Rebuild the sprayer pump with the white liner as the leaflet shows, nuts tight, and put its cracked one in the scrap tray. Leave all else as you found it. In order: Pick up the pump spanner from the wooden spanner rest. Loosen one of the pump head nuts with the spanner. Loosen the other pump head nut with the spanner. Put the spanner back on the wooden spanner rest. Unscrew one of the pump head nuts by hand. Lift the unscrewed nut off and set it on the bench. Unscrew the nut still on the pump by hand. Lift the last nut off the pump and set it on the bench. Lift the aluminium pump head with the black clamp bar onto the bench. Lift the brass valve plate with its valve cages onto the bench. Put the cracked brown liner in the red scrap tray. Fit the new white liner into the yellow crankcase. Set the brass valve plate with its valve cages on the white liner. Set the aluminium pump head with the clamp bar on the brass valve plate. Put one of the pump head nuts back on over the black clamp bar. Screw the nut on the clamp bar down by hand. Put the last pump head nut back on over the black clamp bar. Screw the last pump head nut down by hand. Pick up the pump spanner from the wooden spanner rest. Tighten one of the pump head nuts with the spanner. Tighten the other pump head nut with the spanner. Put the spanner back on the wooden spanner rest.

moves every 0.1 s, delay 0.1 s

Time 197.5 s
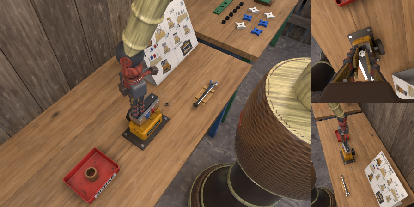C553 R478678374499600501450499587016e529517363

R503499500499564500500
R503499500499564500500
R503499500499563500500
R503499499499563501500
R503499499499563501500
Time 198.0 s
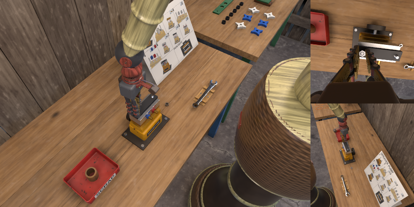C553 R478678374500600501563499578016e529517363

R503499499499564500500
R502499499498564500500
R502499499499564501500
R502499499499563501500
R502499499499563501500
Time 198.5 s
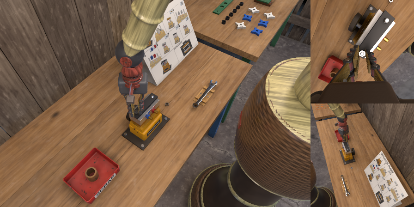C553 R478678374500600501599500490016e529517363

R502499499499563500500
R501499499499564500500
R501499499499564500500
R501499499499560501510
R501499499499540501509
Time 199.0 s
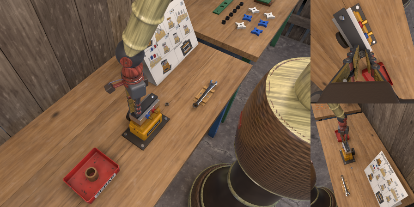C553 R479678374500600501537501407016e529517363

R501499500500518500500
R501499500500504500500
R501498500
hold
hold
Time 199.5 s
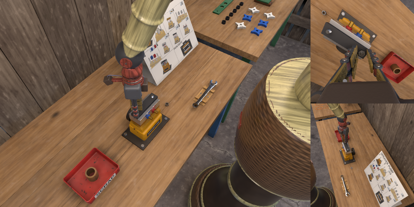C553 R478678374500600501501501400025e529517363

hold
hold
hold
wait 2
R502499501500477500500
R502499501500453500500
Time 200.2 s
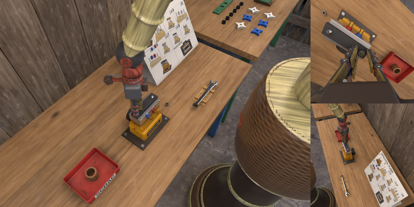C553 R478678374500600501501501400025e529517363

R502499501500440500500
R501498501500439500500
R501498501500438500500
R501498501501438500500
R501498501501439500500
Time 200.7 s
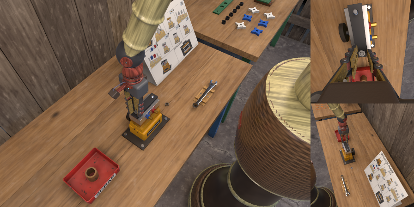C553 R479678374500600500581500441025e529517364

R501498500500439500500
R501498500500439499500
R502499501500439499500
R502499501501439500500
R502499501500438500500
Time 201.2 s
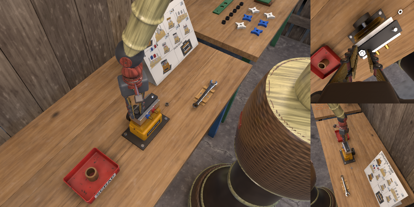C553 R478678374500600500586500551025e529517363

R502498500500438500500
R501498501500439500500
R501498501501439500500
R501498501501439500500
R501498500500439500500
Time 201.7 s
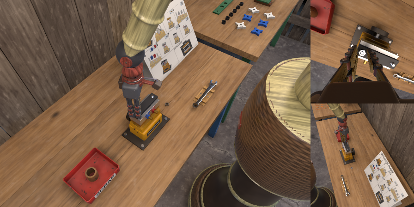C553 R479678374500600501497499600025e529517363

R501499500500439500500
R501499501500438500500
R502499501501442500487
R502498501501461500500
R502498500500482500500
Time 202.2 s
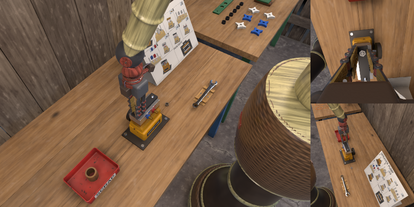C553 R478678374500600500418500557025e529517364

hold
hold
hold
R502499500500504500500
R502499500500524500493
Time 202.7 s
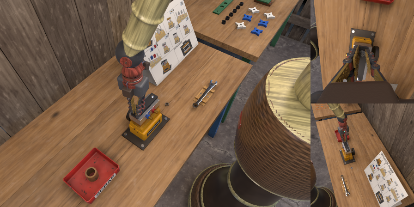C553 R478678374500600500410500543017e529517363

R502499500500546500504
R502499500499559500500
R502499500499562501500
R502499500499562501500
R502499500499562500500
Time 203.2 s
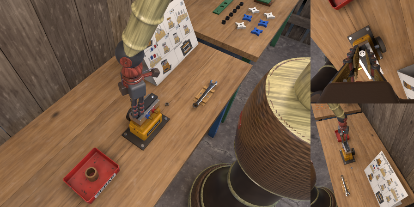C553 R478678374500600500461499592016e529517363

R502499500499562500500
R502499500499562500500
R502499500499561500500
R502499500499561501500
R502499500499562501500
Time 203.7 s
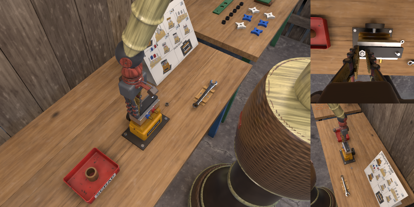C553 R478678374500600501562499578016e529517363

R502499500499562501500
R502499500499562500500
R502499500499562500500
R502499500499562500500
R502499500499558501510
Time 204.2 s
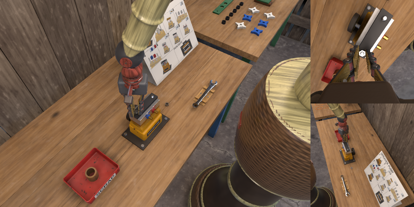C553 R478679374500600501599500483016e529517363

R502499500499539501508
R502499500500518500500
hold
hold
hold
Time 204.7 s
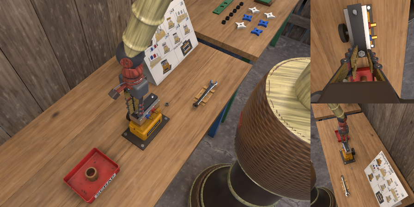C553 R479679374500600501574500433025e529517363

hold
R501498501
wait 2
R503489502500499501503
R505480506500496501500
R512479515500490500500
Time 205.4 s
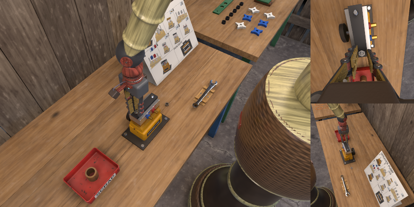C553 R479677374499600501575501434025e530517363

R520487526500482499500
R530494539500473499500
R535497549500466500500
R540499552500463500500
R538500550500463500500
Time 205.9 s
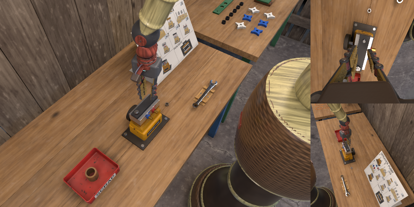C553 R491672391499600500595501469028e537511372

R533508542501467499500
R525517533501470499500
R518535522501470499500
R513548517501467500500
R512559514501463500500
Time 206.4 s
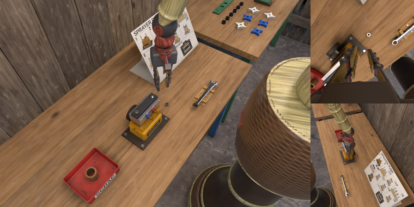C553 R504682409500600499597500525028e542515387

R511562514501461500500
R511560513501463500500
R510552511501468501500
R508538508501476501500
R506525504501484501500
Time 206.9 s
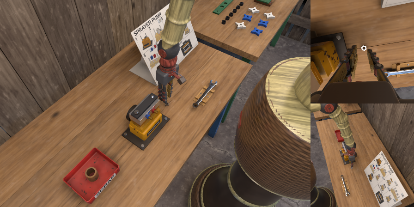C553 R509712416500600499563501577028e535543400

R502511501501491501500
R501503499
hold
R501499499
hold
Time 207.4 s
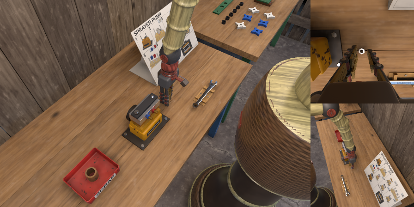C553 R510716417500600500557500582027e534546400

hold
hold
R500498499
R500498498
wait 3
R502505498500501500500
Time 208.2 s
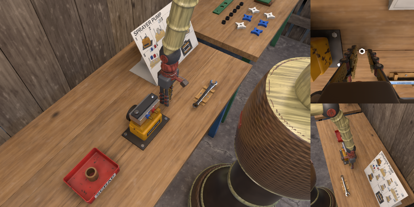C553 R509716416500600500557500582028e534546400

R502511498
R503514497
R500510499
R501506499
R501501499
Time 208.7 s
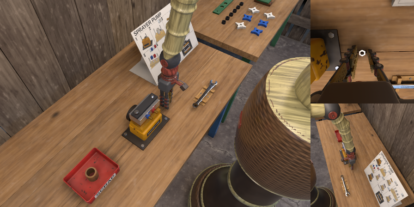C553 R510721416500600500558500582027e533550401

hold
R501498499501500500472
hold
hold
hold
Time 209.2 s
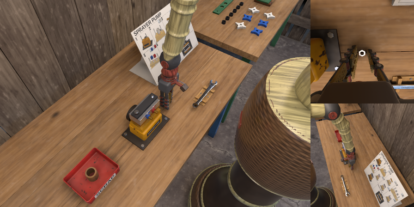C553 R510721416500600501558500582027e533551401

hold
hold
hold
hold
hold
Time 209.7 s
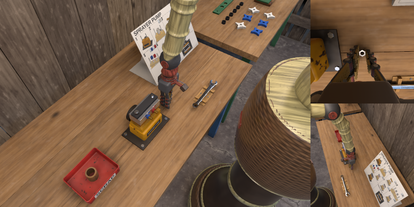C553 R510721416500600501558500582016e533551401

hold
hold
hold
R501488500
R501477499
R500469499500496500500
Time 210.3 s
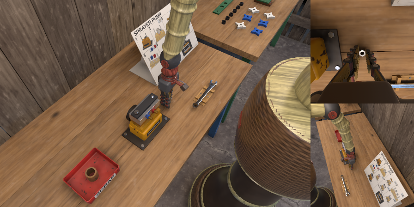C553 R510719416500600501558500582016e533550400

R500469496500489500500
R497469494500475500500
R494470492500461499500
R492467490500449499500
R491464488500443499500
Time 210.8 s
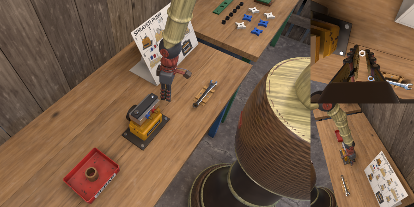C553 R508704414500600501521499598016e535536397

R491462487500439500500
R492462487500438499500
R493462488500438499500
R492461488500439500500
R491462488500439500500
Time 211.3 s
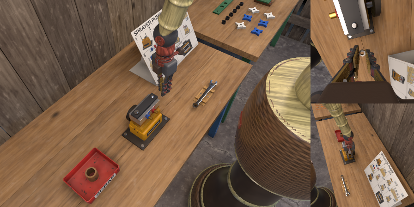C553 R503684407499600501419499559016e540518387

R490464486500439499500
R487472482500440499500
R484480479500444500500
R484490477500451500500
R485496480500459500500
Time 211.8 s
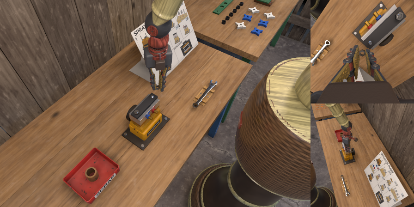C553 R496672398500600501406500465016e541509378

R490504486500472500500
R495507492500484500500
R500506497
R502502500499498501500
R502499501
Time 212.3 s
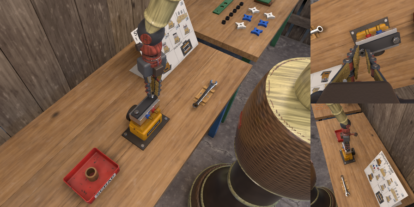C553 R493675394500600500420500441016e538512376

hold
hold
hold
R500502500
R500504500
R500506500
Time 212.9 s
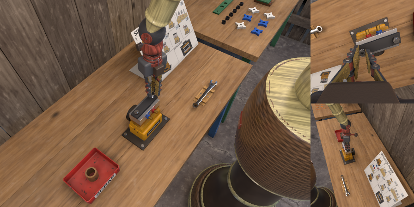C553 R493675394499600500420499441016e538512376

R500504500
R501502500
R501500500500503500500
R501500500500519500500
R501500500500538500500
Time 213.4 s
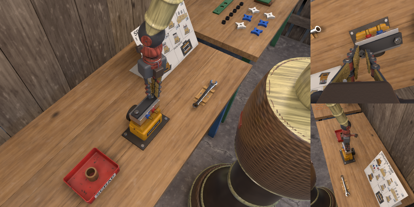C553 R493677394499600500419500442016e537514377

R501500500500553500500
R501500500500560500500
R501500500500562500500
R501500500499562501500
R502500499499563501500
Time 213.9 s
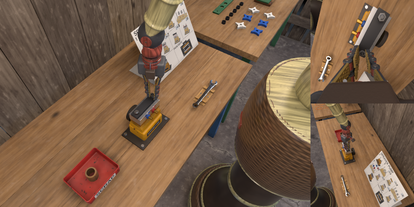C553 R493677394500600501403500522016e537514376

R502500499499563501500
R502500499499563500500
R502500499499563500500
R502500499499563500500
R502500499499563501500
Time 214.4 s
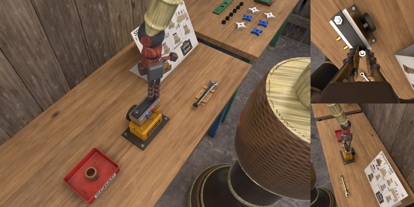C553 R493677394500600501473499596016e537514376

R501500499499563501500
R501500499499563501500
R501500498499562500500
R501500498499562500500
R501500498499563501500
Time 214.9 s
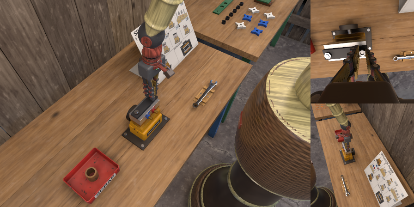C553 R493677394500600501572500570016e537514376

R501500498499563501500
R501500499499563501500
R501500499499563501500
R500500499499563501500
R500500499499563501500
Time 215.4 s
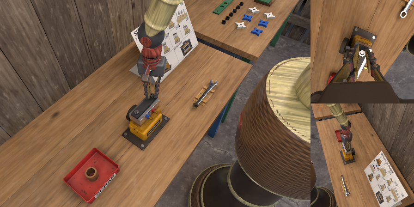C553 R493677394500600501595500470016e537514376

R500500499500563501500
R500500499500563501500
R500500499500562501500
R500500499499559501500
R500500499500540501500
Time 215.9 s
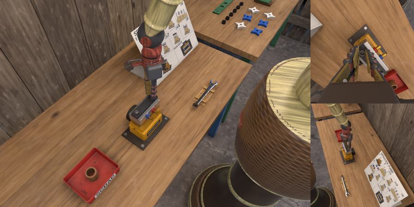C553 R493677394500600501510501400016e536514376

R500500499500519501500
hold
hold
R500500500500500501510
R500500500500500501509
hold
